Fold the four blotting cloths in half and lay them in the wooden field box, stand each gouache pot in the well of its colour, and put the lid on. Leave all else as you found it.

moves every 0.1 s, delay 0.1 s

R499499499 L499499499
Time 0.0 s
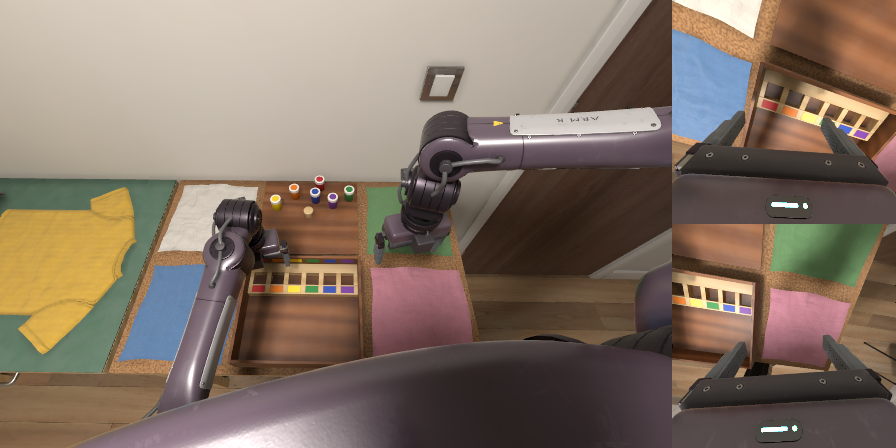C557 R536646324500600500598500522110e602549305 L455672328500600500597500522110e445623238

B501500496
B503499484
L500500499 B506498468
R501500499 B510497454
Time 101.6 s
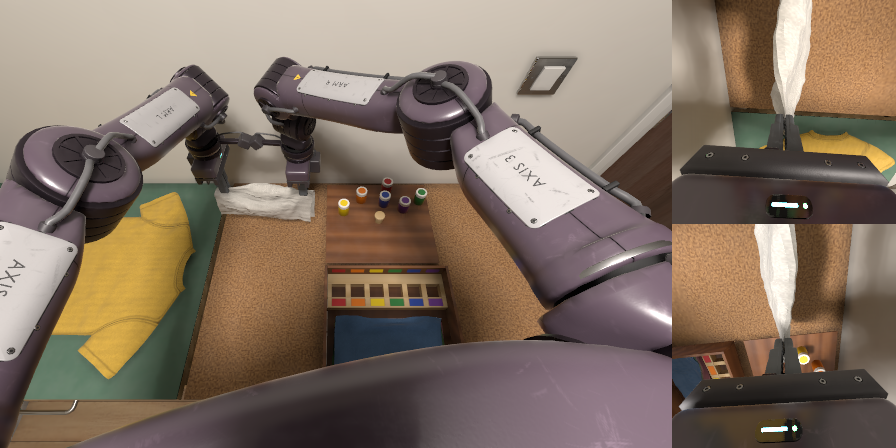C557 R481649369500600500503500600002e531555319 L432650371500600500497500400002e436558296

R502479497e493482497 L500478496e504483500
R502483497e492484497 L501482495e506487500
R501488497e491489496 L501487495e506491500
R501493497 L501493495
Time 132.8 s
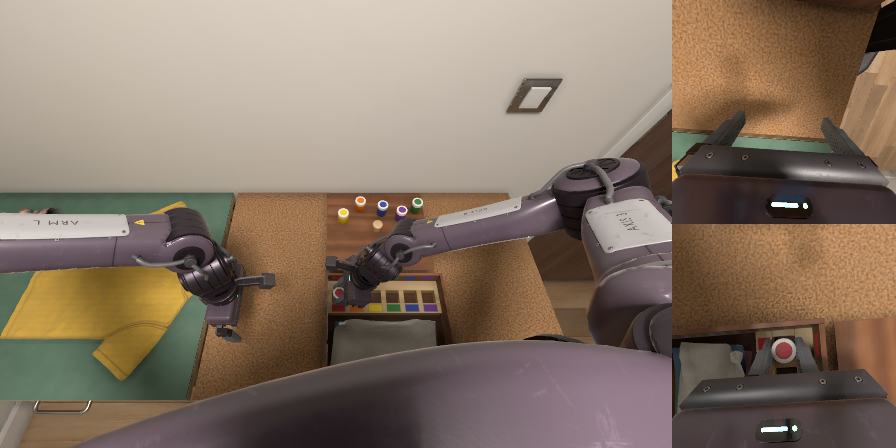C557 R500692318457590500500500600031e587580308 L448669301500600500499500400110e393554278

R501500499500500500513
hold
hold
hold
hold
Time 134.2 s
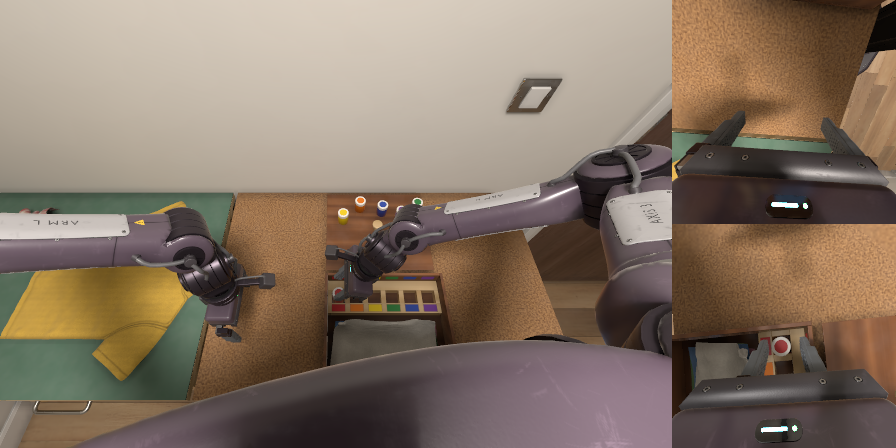C557 R501680320458591502504500600044e590574308 L448669301500600500499500400110e393554278

R507487533500517500500
R507493534500518500500
R508497533500518500500
R508497531500518500500
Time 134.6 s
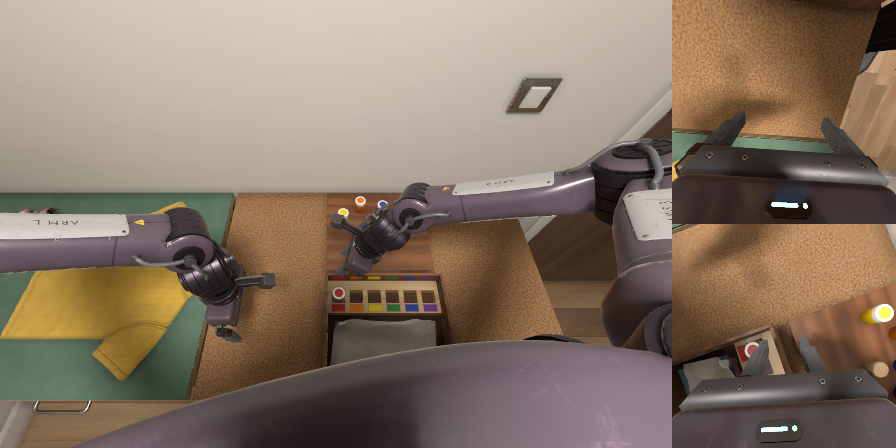C557 R504676337460591514533500594044e593571308 L447669301500600500499500400110e393554278

R508497530500518500500e495500503
R508498531500518500500e493500504
R508499531500518500500e493501504
R508499531500518500500
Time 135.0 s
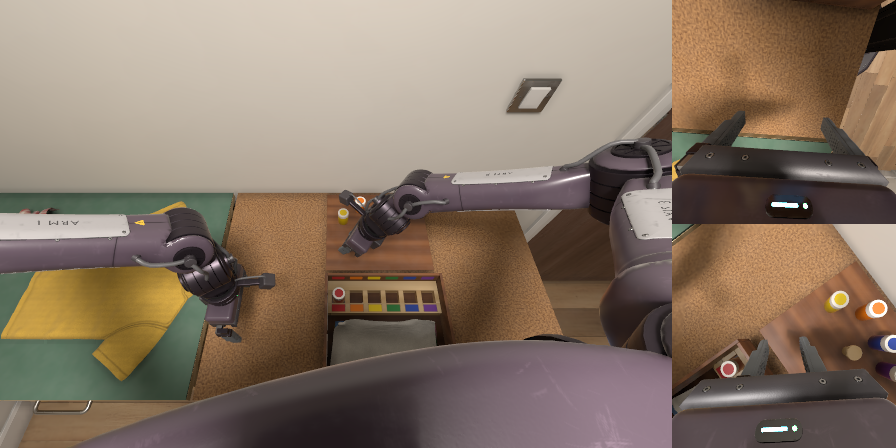C557 R508675351466591524558500582044e591572309 L447669301500600500499500400110e393554278

R508499531501518500500
R509500530501518499500
R510500530500518499500
R510500530500518500500
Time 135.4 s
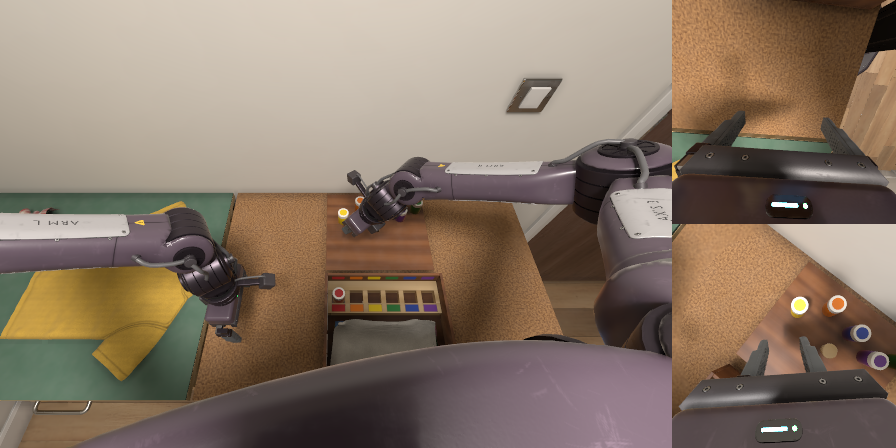C557 R512675365474591532578500563044e588574310 L448669301500600500499500400110e393554278

R510501530500518500500
R510502530500518500500
R509503531500518500500e478505508
R508505531501518500500
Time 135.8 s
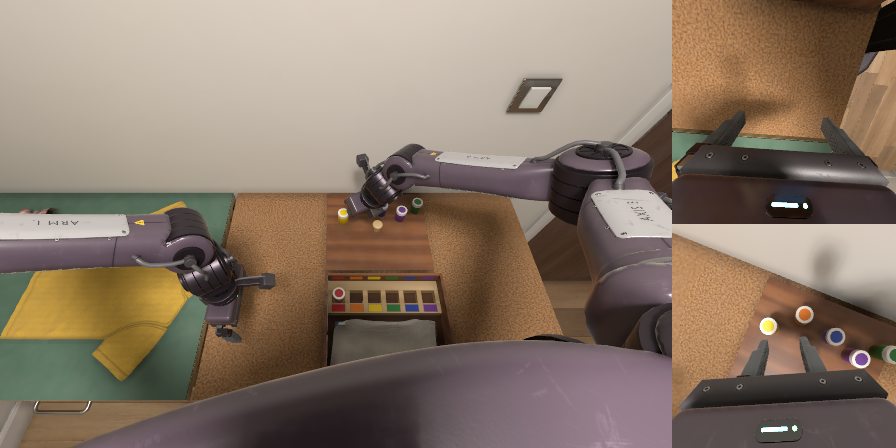C557 R517677379484591538592500539044e581576312 L447669301500600500499500400110e393554278

R506509531501516500500
R504513528500514500500
R502513519500510500500
R500510509500505499500
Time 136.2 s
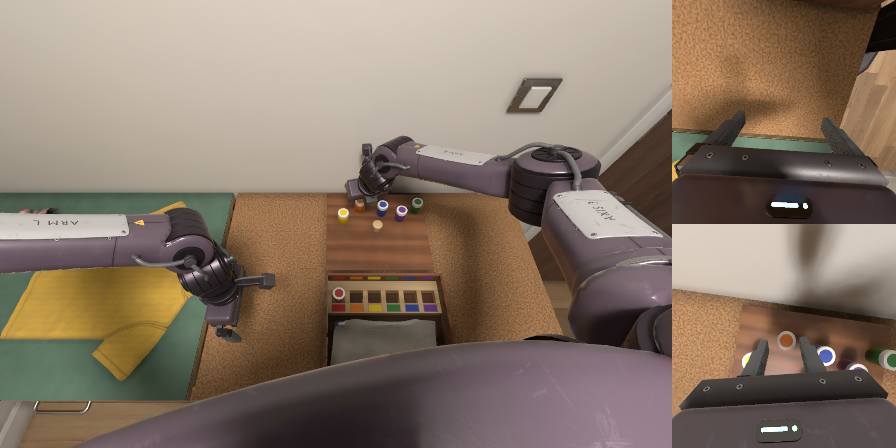C557 R519682391492591541598500519044e570581314 L448669301500600500499500400110e393554278

R500505503501502499500
hold
hold
hold
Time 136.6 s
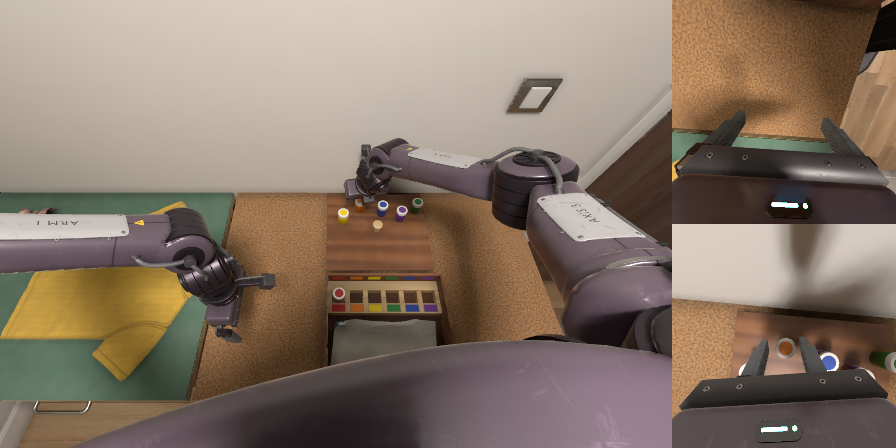C557 R519684392493591541599499517044e567582314 L448669301500600500499500400110e393554278

hold
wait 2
R500498498
hold
hold
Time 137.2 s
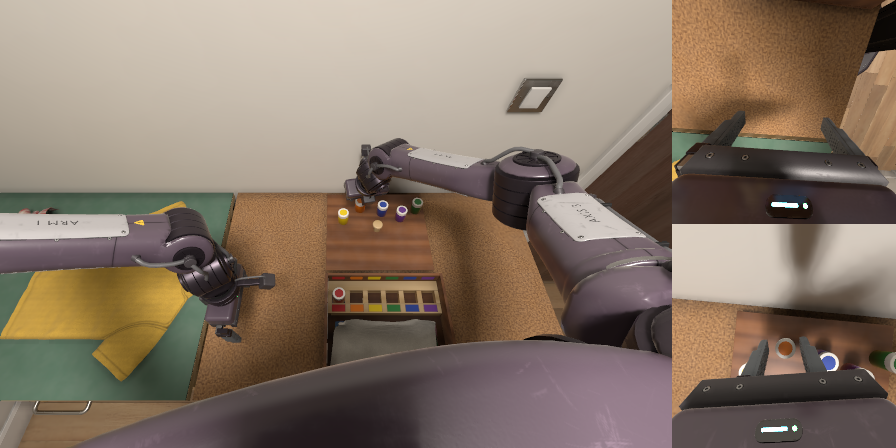C557 R519683392493591541599499517044e568582314 L448669301500600500499500400110e393554278

hold
R500501499
R500503499
R500507499
R501510499500500501500
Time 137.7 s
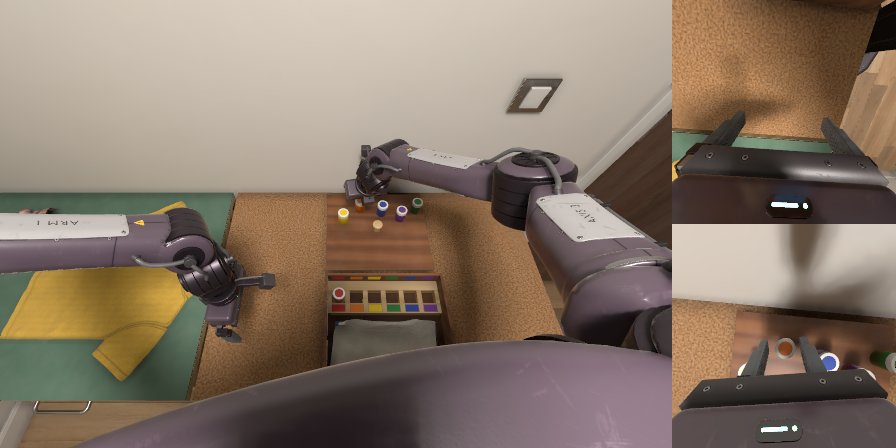C557 R519685392493591541599499517044e566583314 L448669301500600500499500400110e393554278

R501512498
R501512498
R500509499
R500505499
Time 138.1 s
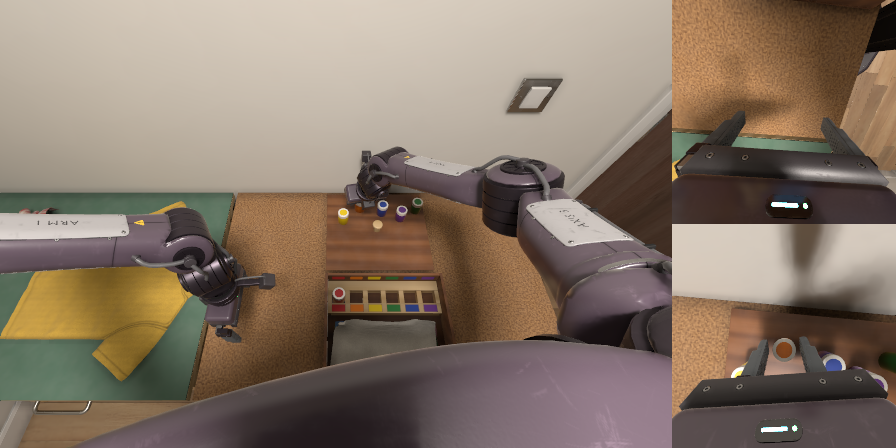C557 R519690392493591541598500517044e564585313 L448669301500600500499500400110e393554278

hold
hold
hold
hold
R500499499500500500497
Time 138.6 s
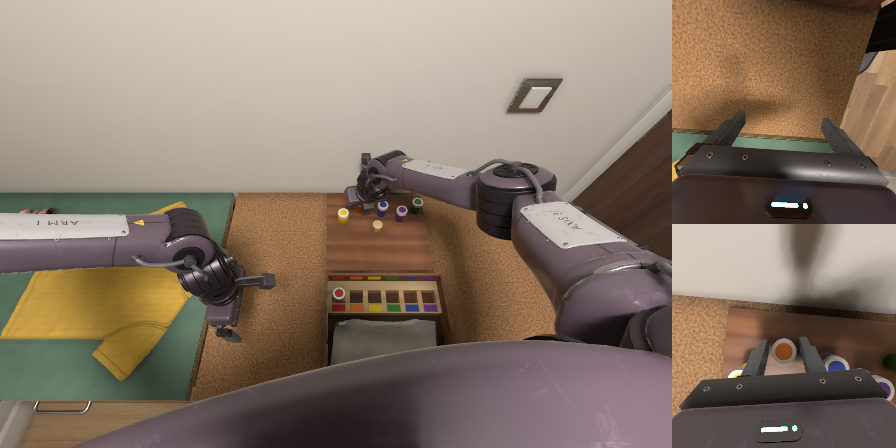C557 R519691392493591541598500517044e563586313 L448669301500600500499500400110e393554278

hold
R500498498
hold
hold
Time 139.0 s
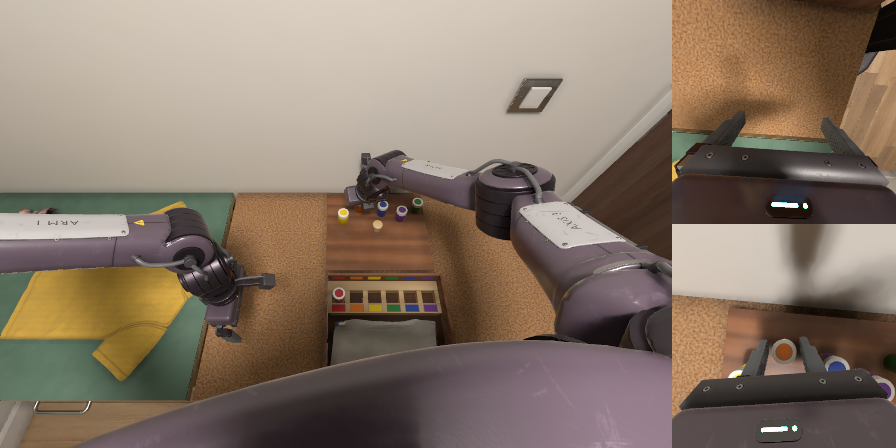C557 R519691392493591541598500517041e563586313 L448669301500600500499500400110e393554278

R500499498500500500497
hold
R500499499500500500497
hold
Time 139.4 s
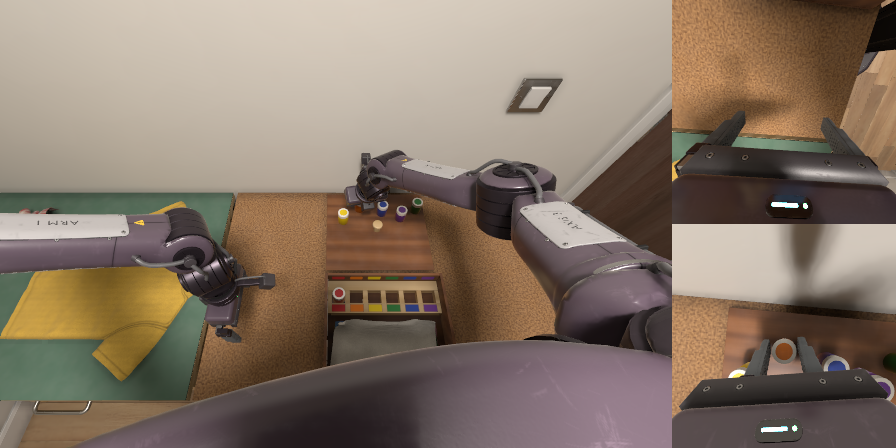C557 R519691392493591541599500517038e562586313 L448669301500600500499500400110e393554278

R501499498501500500497
hold
R501499498500500500497
hold
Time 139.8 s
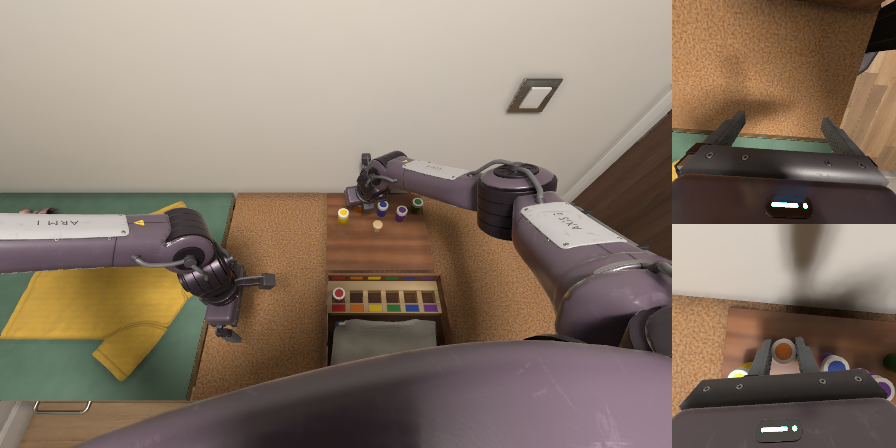C557 R519691392493591542599500517032e563586313 L448669301500600500499500400110e393554278

R500498499500500500497
hold
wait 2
R500493498
R500485498
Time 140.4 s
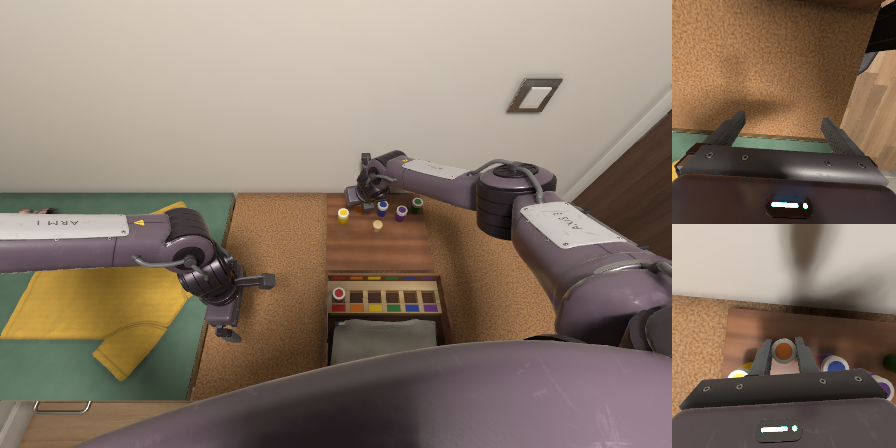C557 R519691392493591541599500517031e563586313 L448669301500600500499500400110e393554278

R501473497e513485505
R501464494500499500500e520480505
R500465483500493500500e528481502
R499472471500488500500e532484497
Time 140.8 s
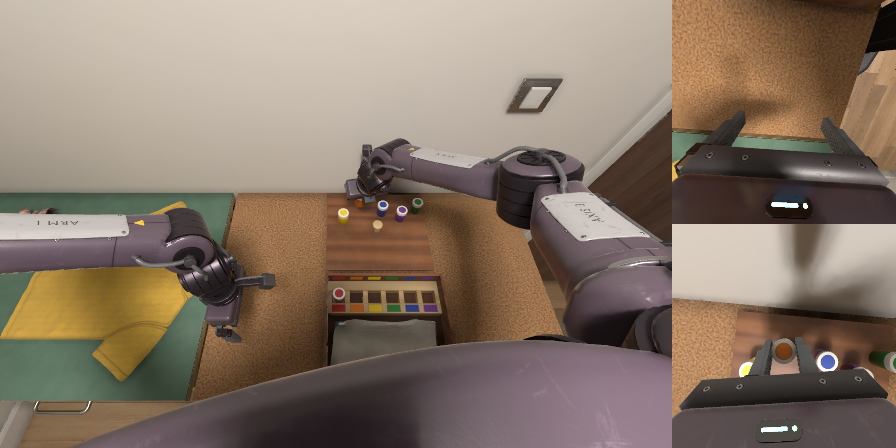C557 R519679391492591542598500519031e574578314 L448669301500600500499500400110e393554278

R498483466500485500500e529488494
R497492465500483500500e523492493
R497497466500482500500e520494493
R496498468500482500500
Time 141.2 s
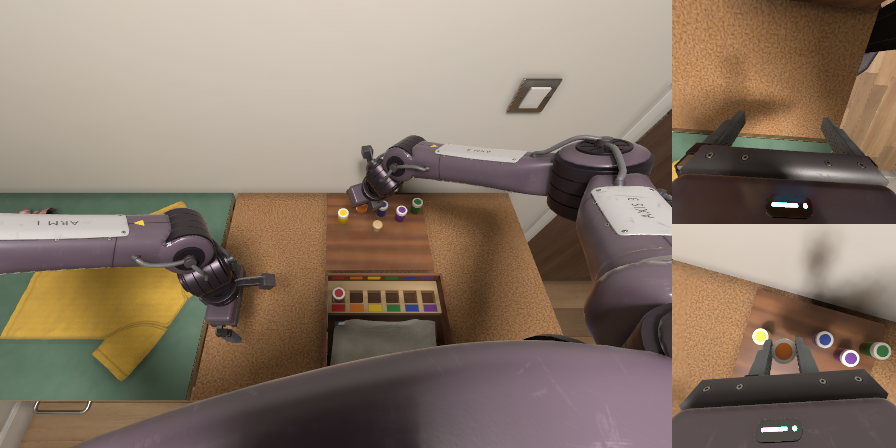C557 R518673376482590539591500542031e586573311 L447669301500600500499500400110e393554278

R496499469500482500500
R497499469500482500500 L500499499
R497499469499482500500
R497498468500482500500
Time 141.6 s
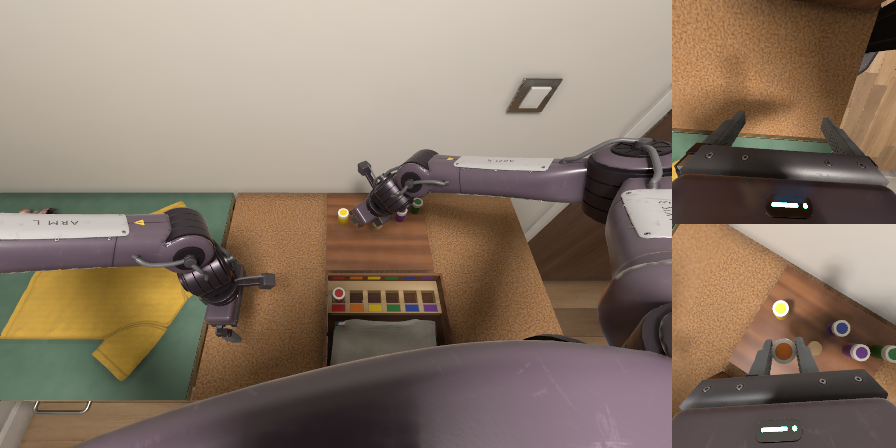C557 R516673363473591532576500565031e593571307 L448669301500600500499500400110e393554278

R497499467500482500500
R497500467500482500500e508494496
R497500467500482500500e506495497
R497499466500482500500e506496497
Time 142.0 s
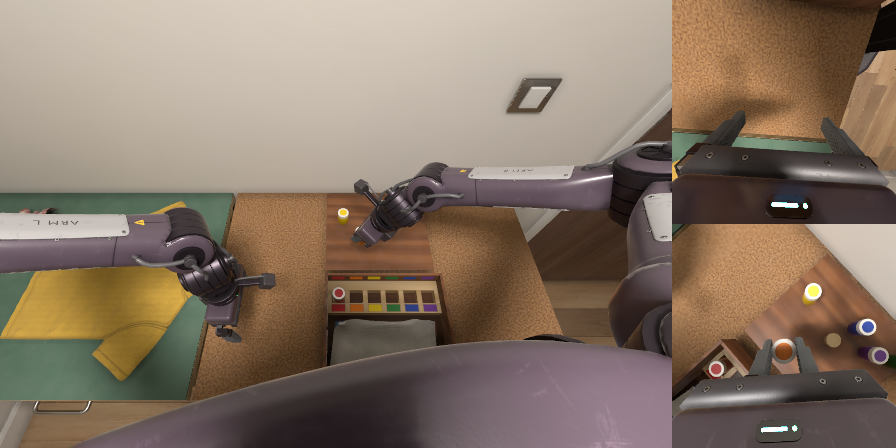C557 R515673351466591525558500581031e597570305 L448669301500600500499500400110e393554278

R496500466500482501500e505497497
R497501466500482500500
R497502466500482500500
R497503465499482500500
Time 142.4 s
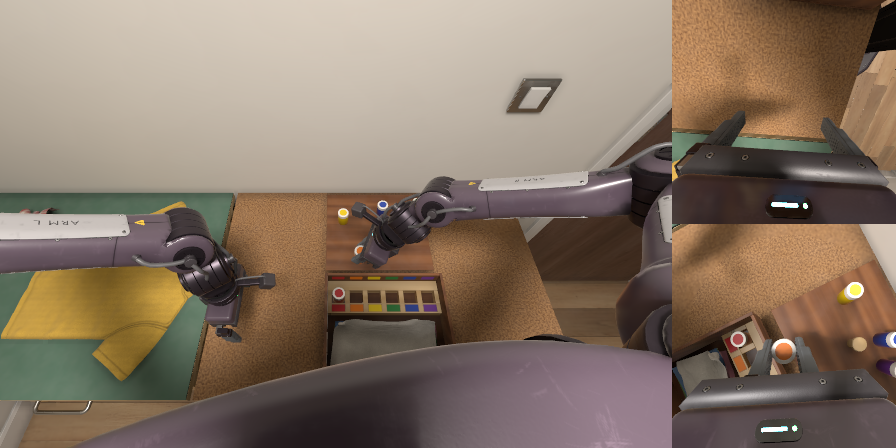C557 R513673334460591513530500595031e601568303 L448669301500600500499500400110e393554278

R498504465499482500500
R498508466500483500500
R498519475500488500500
R498529484500492500500
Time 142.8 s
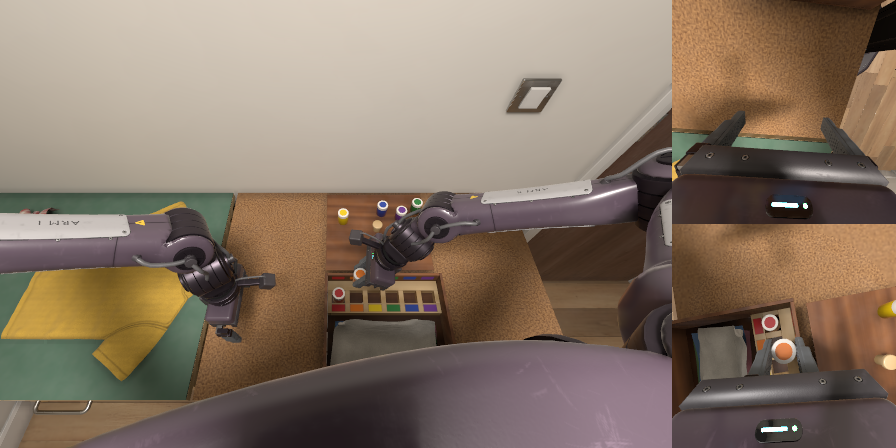C557 R512677320458591502505500600031e600570303 L448669301500600500499500400110e393554278

R500526492e489511505
R500516497
R500507500
hold
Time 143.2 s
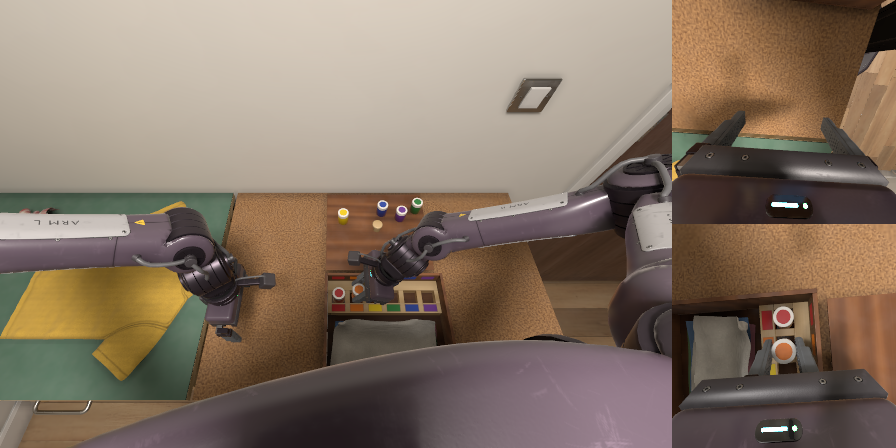C557 R512686317458591499500501600031e597574304 L448669301500600500499500400110e393554278

hold
hold
R499499499
R499500499
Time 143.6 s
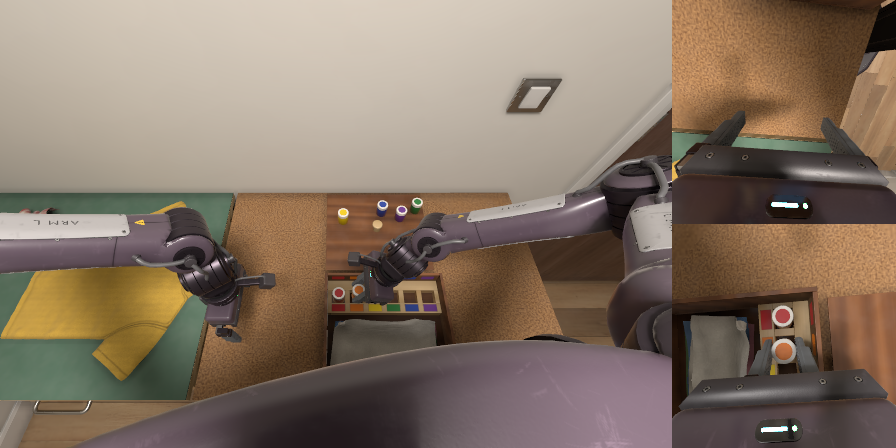C557 R512687318458591500500500600031e597574304 L448669301500600500499500400110e393554278

R499501499
R500501499
R500502499
R500502499
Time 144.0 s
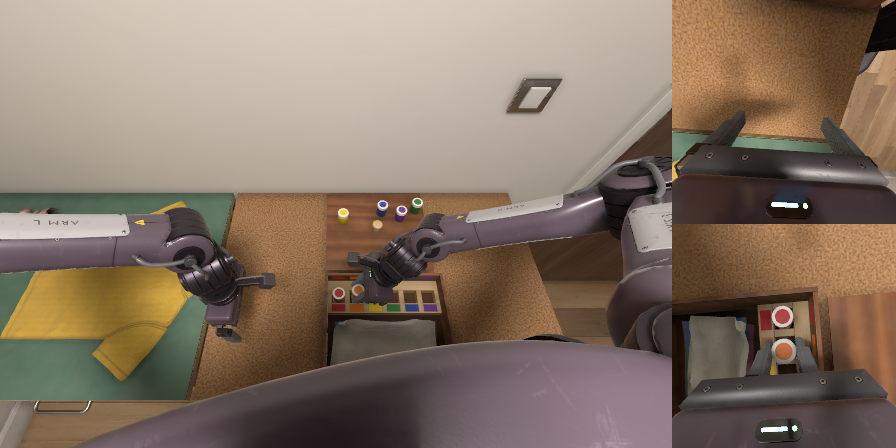C557 R512687318458591500500501600031e597574304 L448669301500600500499500400110e393554278

R500502499
hold
R500501499
hold
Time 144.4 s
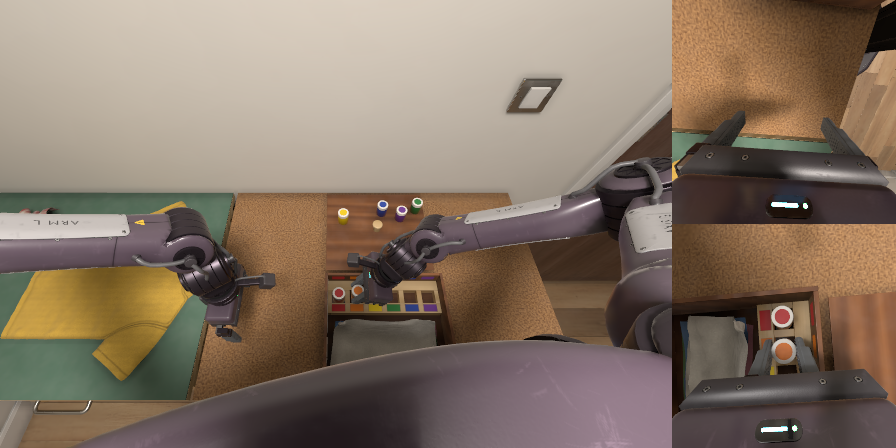C557 R512688318458591500500500600031e596575304 L448669301500600500499500400110e393554278

R501500499
hold
hold
R501501499
R501502499
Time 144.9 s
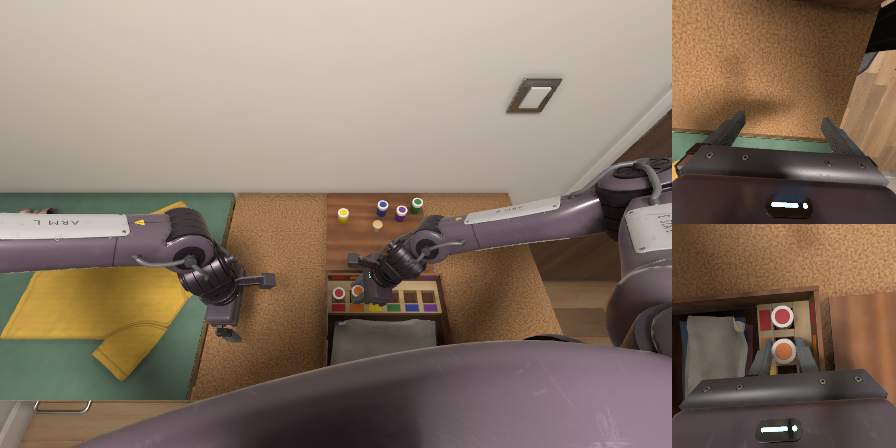C557 R512689318457590500500501600031e596575304 L448669301500600500499500400110e393554278

R501504499
R501505499
R501505499
R501505500
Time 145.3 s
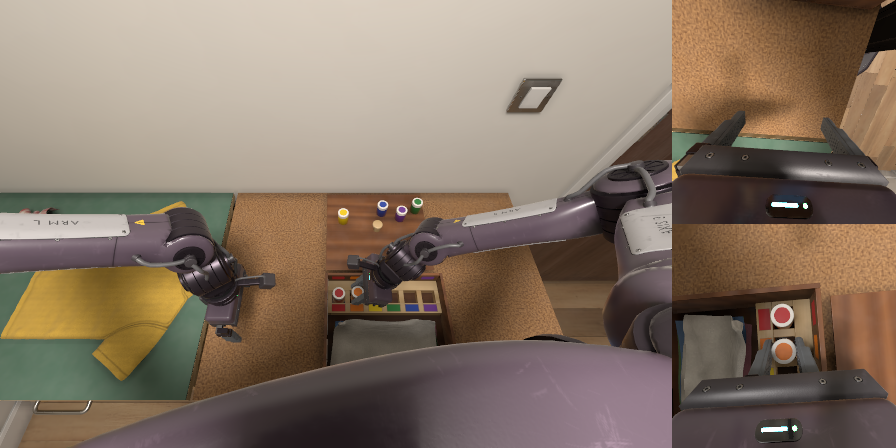C557 R512691318457590500500500600031e596576304 L448669301500600500499500400110e393554278

R501504499
R501503499500500500497
hold
hold
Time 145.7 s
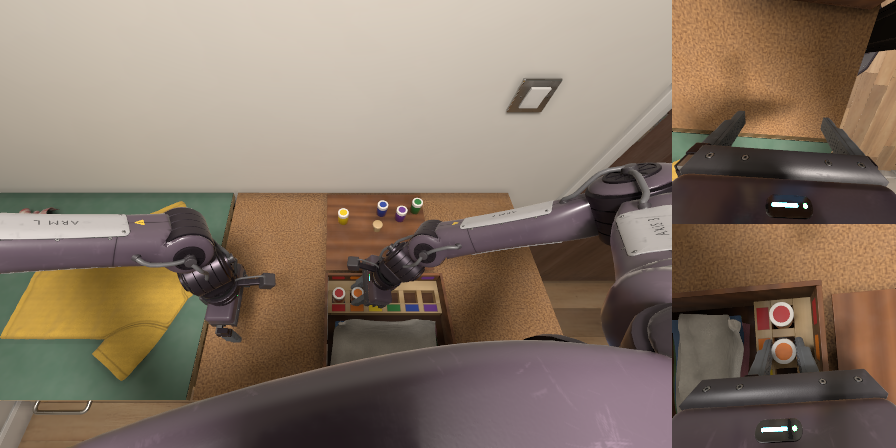C557 R512692318457590500500501600031e595577304 L448669301500600500499500400110e393554278

hold
hold
hold
R501499499500500499513
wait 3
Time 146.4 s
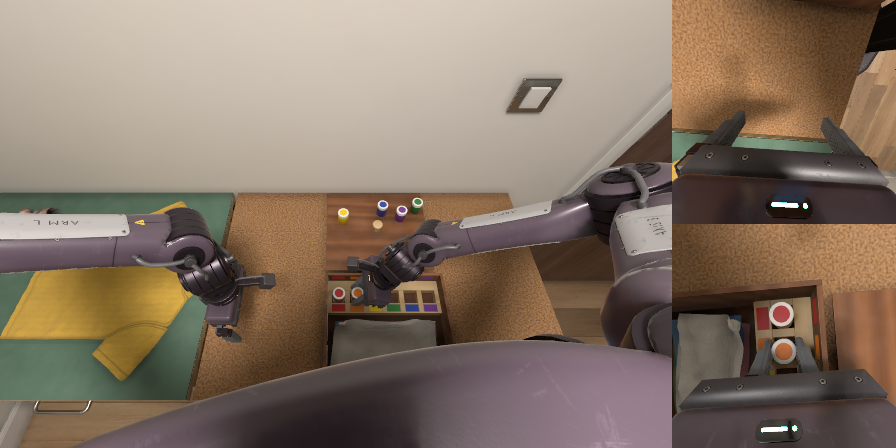C557 R512692318458591499500501600031e595577304 L448669301500600500499500400110e393554278

hold
hold
hold
hold
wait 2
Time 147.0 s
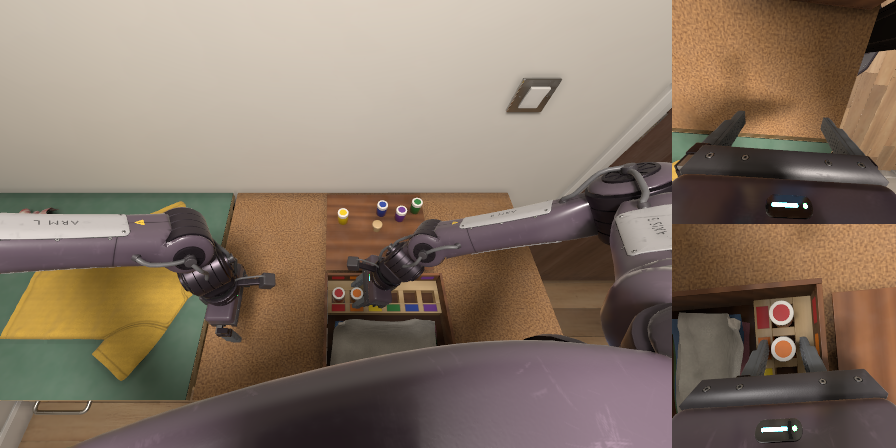C557 R512692318458591499500501600044e595577304 L448669301500600500499500400110e393554278

R499500499
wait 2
R500494499
R500486499501500500500
R500474501501501500500
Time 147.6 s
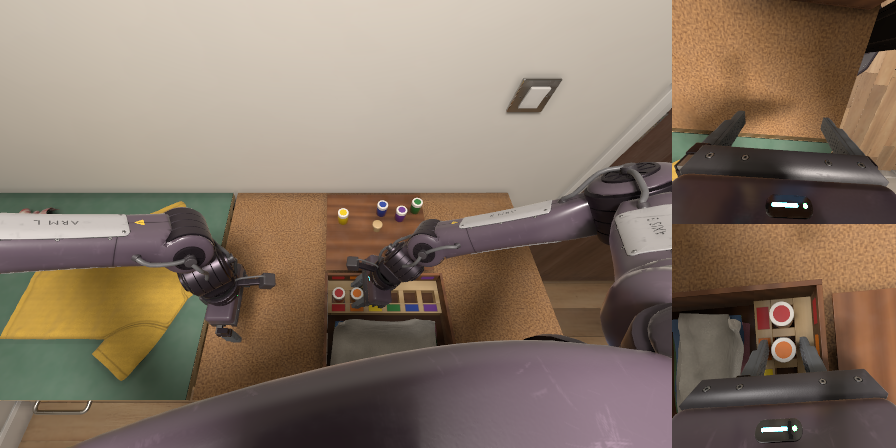C557 R512691318458591500500500600044e596576304 L448669301500600500499500400110e393554278

R499467505500503500500e510483500
R498469517500508500500e505485502
R497478527500514500500e502491502
R496487531500517500500e498497503
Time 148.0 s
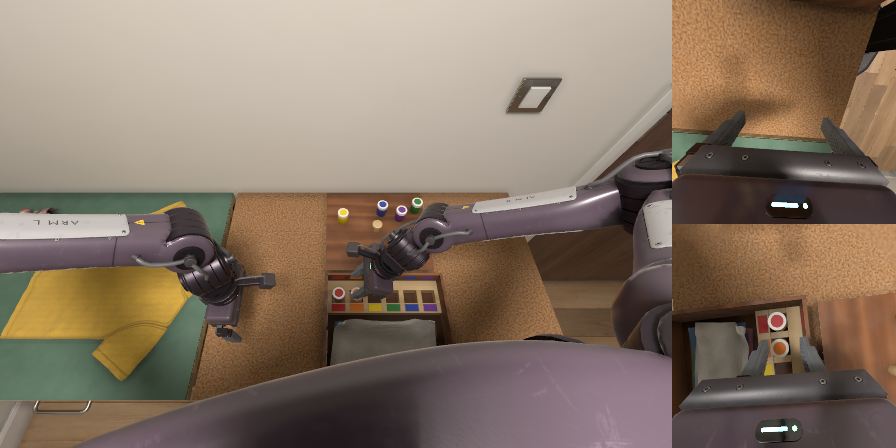C557 R511678324458591504509500600044e599570304 L447669301500600500499500400110e393554278

R496493531500517500500e493501505
R496495531500517500500e491502506
R496497529500518500500
R495498528501518500500
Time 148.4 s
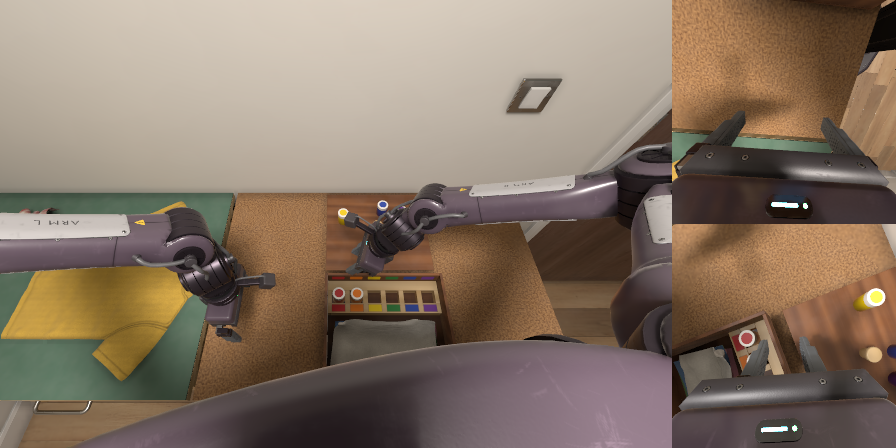C557 R510676336460591513532500595044e597570305 L448669301500600500499500400110e393554278

R496498528501517500500
R496499528500517500500
R496499528500518500500
R496500528500518500500e482505509
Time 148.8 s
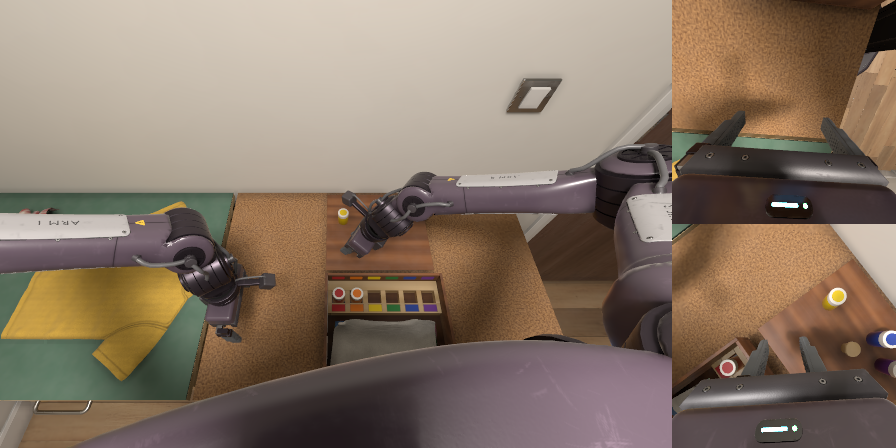C557 R508675350466591525559500581044e591574308 L448669301500600500499500400110e393554278

R496501528500517500500
R496501529501517500500
R496501528500518500500
R497503528500518499500
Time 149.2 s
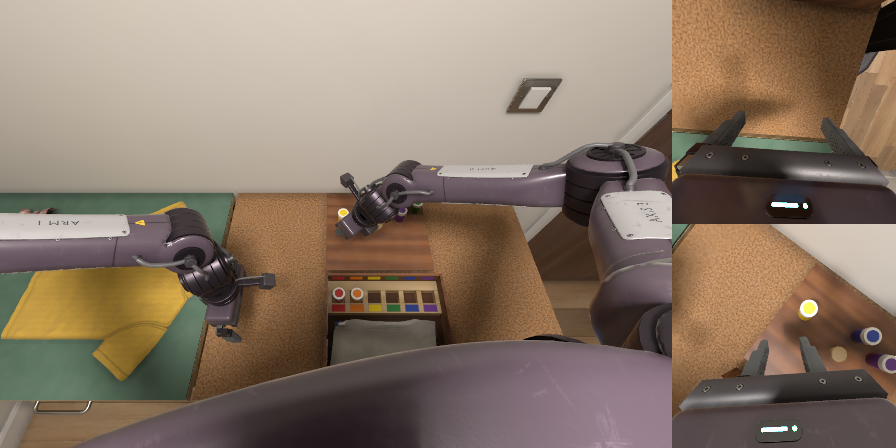C557 R507676363474591533578500562044e584576311 L448669301500600500499500400110e393554278

R496505529500517500500
R497509529501516500500
R498513526501514500500e469509506
R500514518500510500500
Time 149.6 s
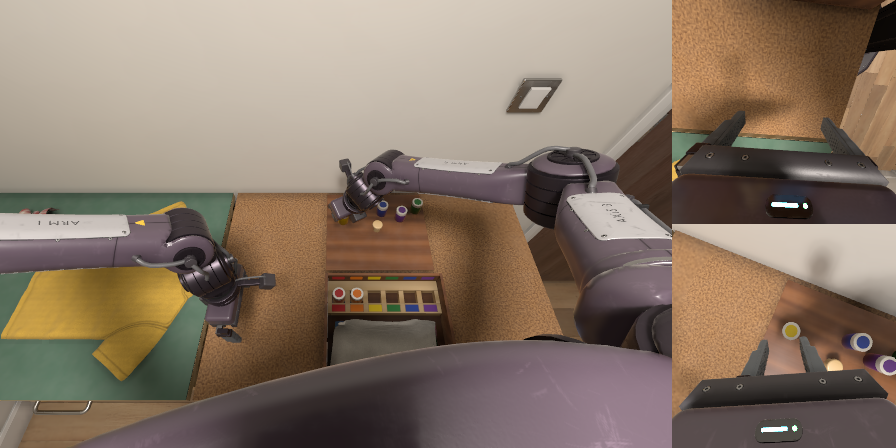C557 R505680376483591539592500540044e572581313 L448669301500600500499500400110e393554278

R500510510500505500500
R501505502
hold
R501499499
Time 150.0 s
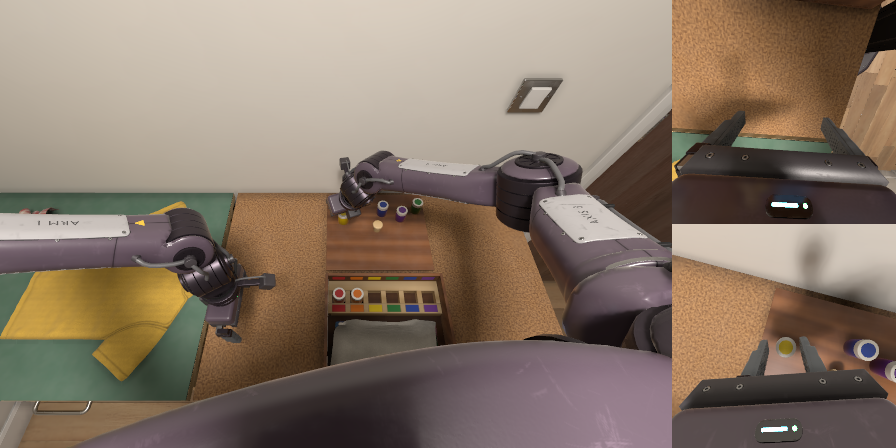C557 R505684380486591540594500534044e569582313 L448669301500600500499500400110e393554278

R500499499
hold
R500501499
R500504499
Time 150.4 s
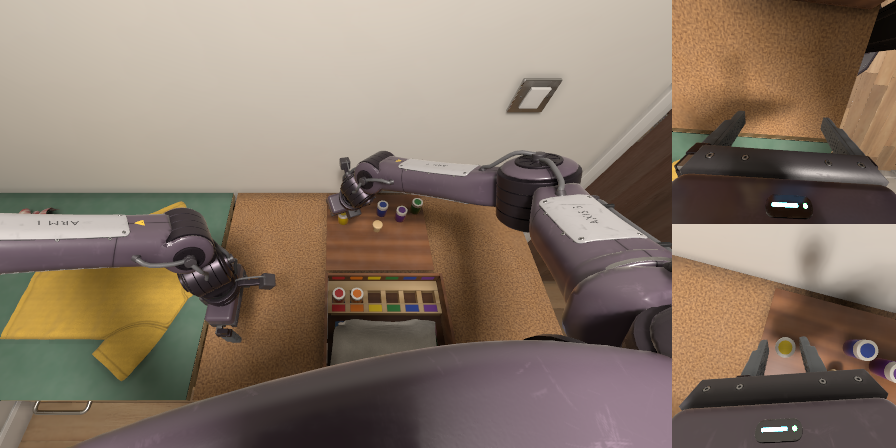C557 R505684381486591540594500534044e569582314 L448669301500600500499500400110e393554278

R501508499
R501510500
R501512500
R500512499
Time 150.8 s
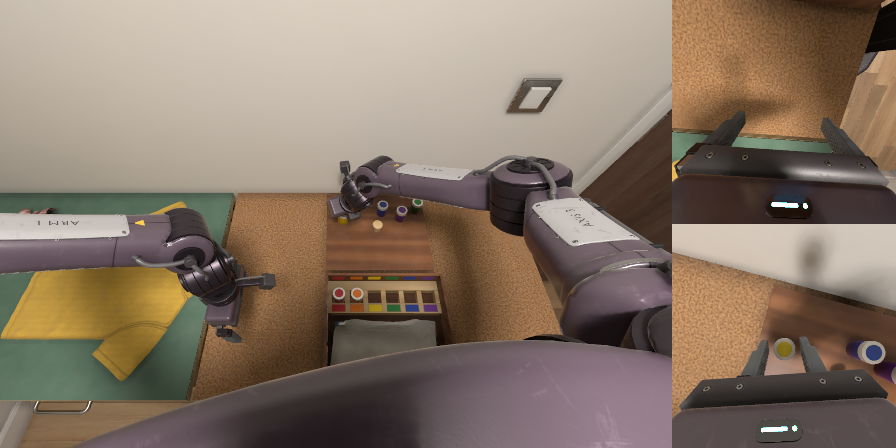C557 R506689381486591540594500534044e566585313 L448669301500600500499500400110e393554278

R500509499
R501505500
hold
hold
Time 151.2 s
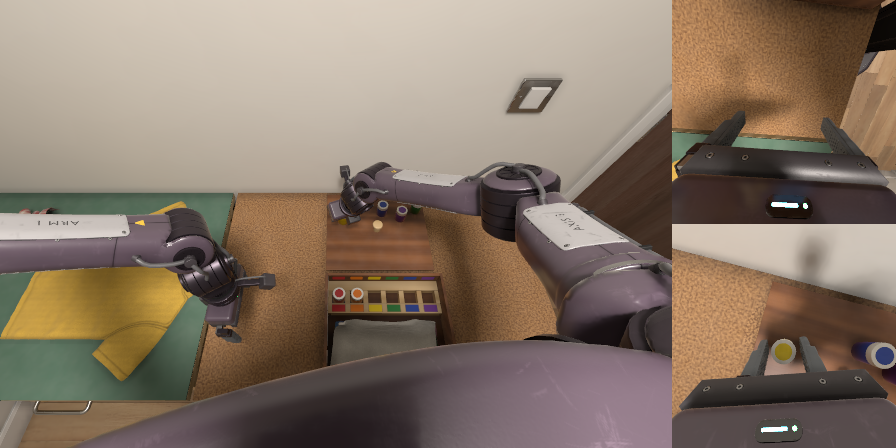C557 R506692381486591540594500534044e564586312 L448669301500600500499500400110e393554278

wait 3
R501498498
hold
R501499499
hold
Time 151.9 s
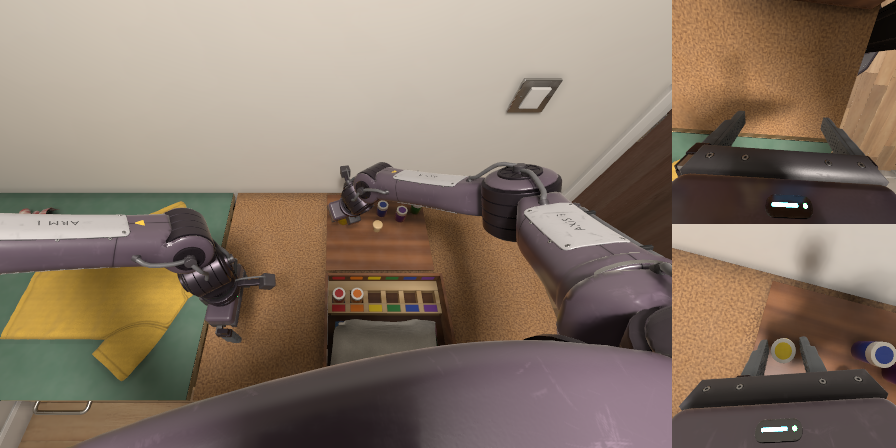C557 R506691381486591540594500534044e565586312 L448669301500600500499500400110e393554278

hold
R500499498500500500497
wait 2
R501499499
R501499499501500500497
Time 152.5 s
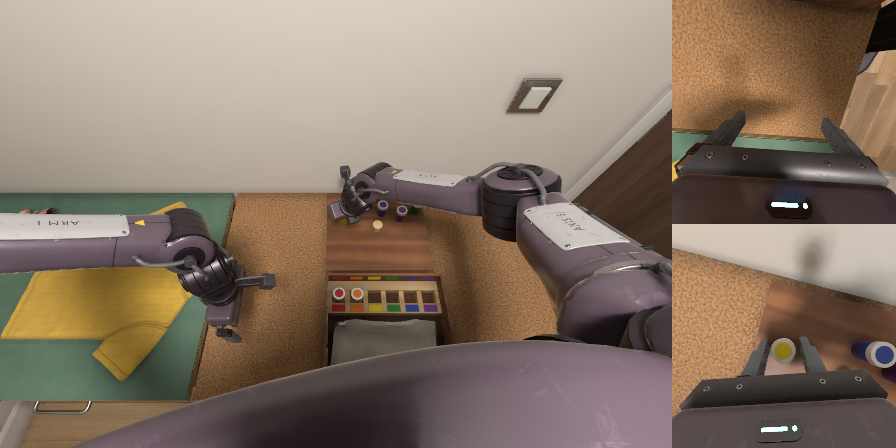C557 R506692381486591540594500534041e565586312 L448669301500600500499500400110e393554278

hold
R500499499500500500497
hold
R500498499500500500497
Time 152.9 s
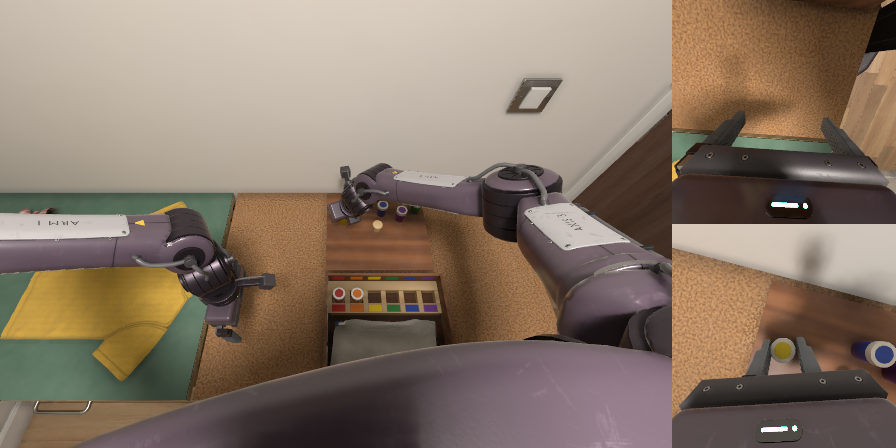C557 R506692381486591540594500534035e565586312 L448669301500600500499500400110e393554278

hold
R501499499500500500497
hold
R500499499500500500497
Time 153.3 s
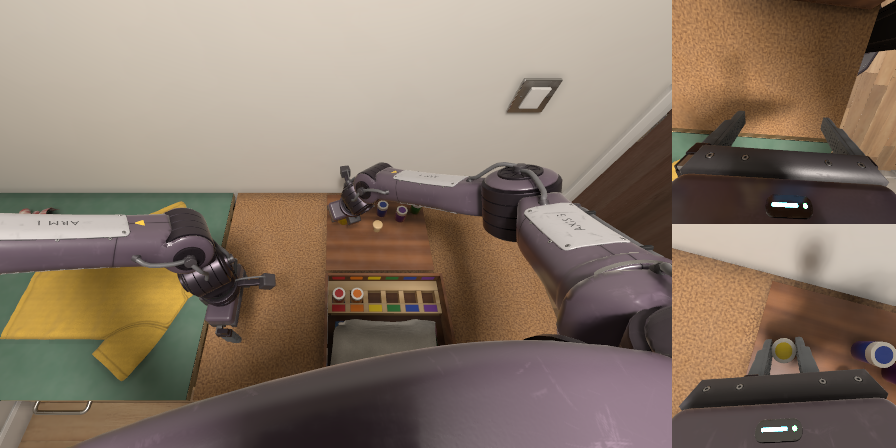C557 R506691381486591540594500534031e565586312 L448669301500600500499500400110e393554278

hold
hold
R501493499
R501486498500500500497
R501474497
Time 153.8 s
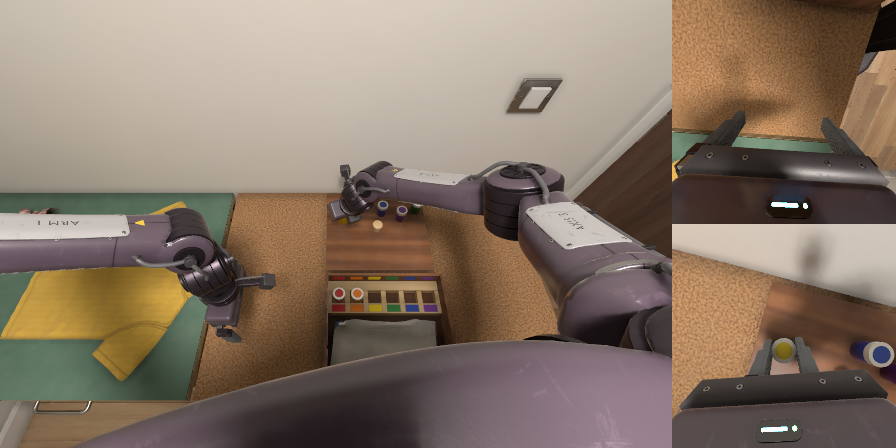C557 R506690381486591540594500534031e565586312 L448669301500600500499500400110e393554278

R501465494500499500500e517483505
R503464485500494500500e524481503
R505472473500489500500e529483498
R507483468500485500500
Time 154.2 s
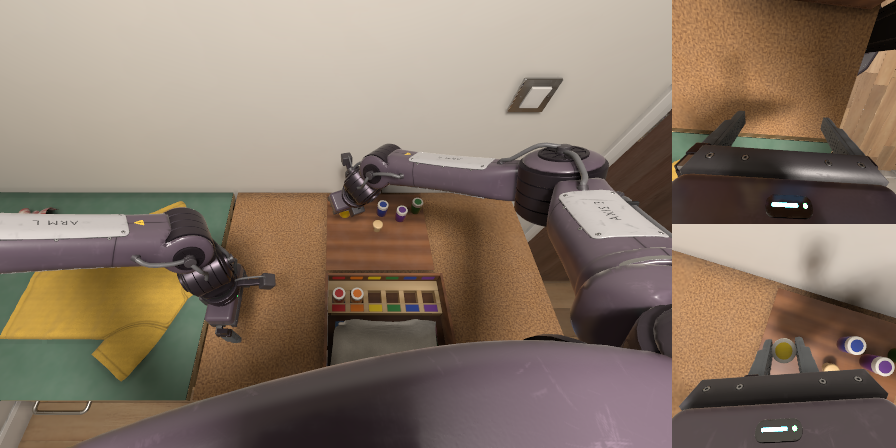C557 R507676376483591539592500540031e574579313 L448669301500600500499500400110e393554278

R509492468500483500500
R509497469500483501500
R509498470500482501500
R510498471500482500500
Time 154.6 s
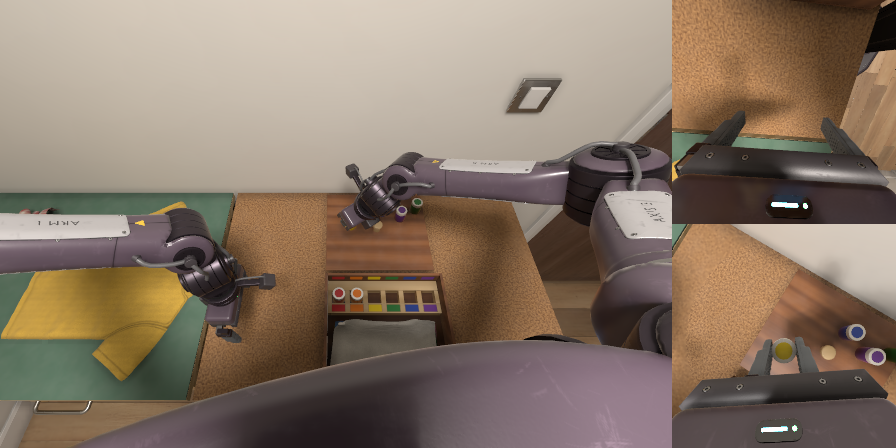C557 R510673363474590534579500561031e587575310 L448669301500600500499500400110e393554278

R510498472500483500500e517491493
R510499471500483500500e515491493
R509499470500482500500
R509500468500482500500
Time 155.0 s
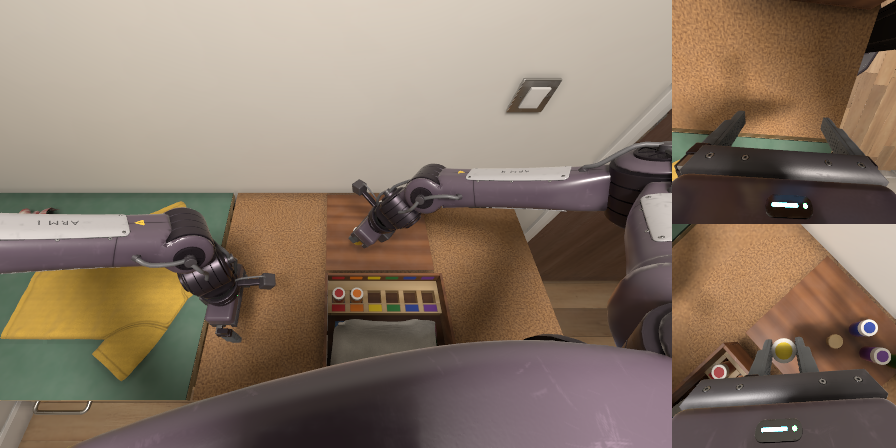C557 R515673349465590524557500582031e598570304 L448669301500600500499500400110e393554278

R509500468500483500500
R510500468500483500500
R510501468500482500500
R510502468500482500500
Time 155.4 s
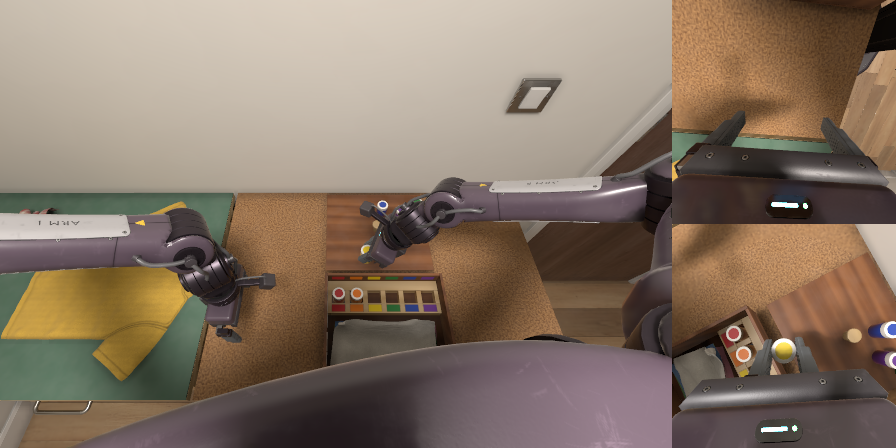C557 R519673335460590514533500595031e604568299 L447669301500600500499500400110e393554278

R509503468500483500500
R509504467500483500500e505496496
R508508468500483500500
R506519477500488500500
